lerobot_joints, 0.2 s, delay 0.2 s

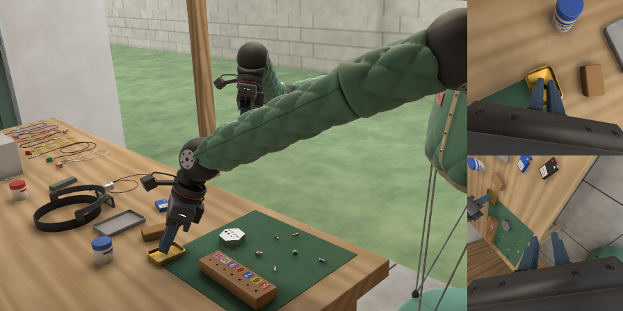R joints 72 22 -57 108 -106 89 -98, 737 111 150, 21 47 -86, -2 -88 -48, 24. L joints -53 133 33 94 -87 42 46, 912 450 27, 45 3 -89, 7 -100 0, 7. Torso joints 535. Camera 732 1359 568, 2 -93 -36, -100 0 -7
{"right_j1.pos": 72.5, "right_j2.pos": 21.8, "right_j3.pos": -57.3, "right_j4.pos": 108.3, "right_j5.pos": -106.0, "right_j6.pos": 88.8, "right_j7.pos": -98.2, "right_grip.pos": 21, "left_j1.pos": -53.3, "left_j2.pos": 132.6, "left_j3.pos": 33.4, "left_j4.pos": 94.0, "left_j5.pos": -86.8, "left_j6.pos": 41.5, "left_j7.pos": 45.9, "left_grip.pos": 7, "t1.pos": 535.4}

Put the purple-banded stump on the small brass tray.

{"right_j1.pos": 72.5, "right_j2.pos": 21.8, "right_j3.pos": -57.3, "right_j4.pos": 108.3, "right_j5.pos": -106.0, "right_j6.pos": 88.8, "right_j7.pos": -98.2, "right_grip.pos": 21, "left_j1.pos": -53.2, "left_j2.pos": 132.5, "left_j3.pos": 33.5, "left_j4.pos": 94.1, "left_j5.pos": -86.7, "left_j6.pos": 41.6, "left_j7.pos": 45.8, "left_grip.pos": 17, "t1.pos": 535.4}
